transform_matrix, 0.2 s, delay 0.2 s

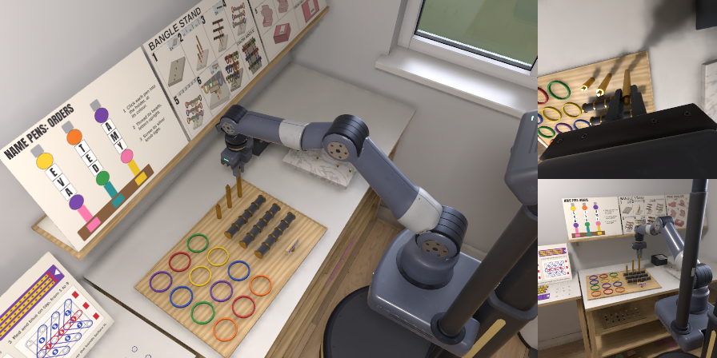R 689 44 941, 0 0 -100, 0 -100 0, 15. Base. Camera 90 815 2078, 34 -54 -77, -85 -53 0
matrix: 1.000 -0.001 0.004 0.689 -0.001 -1.000 0.004 0.044 0.004 -0.004 -1.000 0.941; gripper: 0.015
base: 0.000 0.000 0.000

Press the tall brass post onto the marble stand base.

matrix: 0.999 -0.031 0.005 0.685 -0.032 -0.999 0.004 0.024 0.005 -0.004 -1.000 0.984; gripper: 0.000
